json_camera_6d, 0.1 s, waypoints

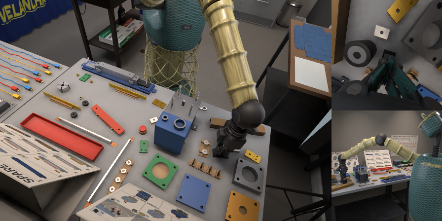R 215 152 716, -8 62 78, -8 78 -62, 0. Base. Camera 668, 8 -62 -78
{"arm": {"position": [0.215, 0.152, 0.716], "rotation": [0.993, 0.115, 0.009, -0.085, 0.779, -0.622], "gripper": 0.000}, "base": [0.000, 0.000, 0.000]}

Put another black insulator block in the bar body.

{"arm": {"position": [0.214, 0.154, 0.719], "rotation": [0.992, 0.122, 0.004, -0.093, 0.776, -0.624], "gripper": 0.000}, "base": [0.000, 0.000, 0.000]}
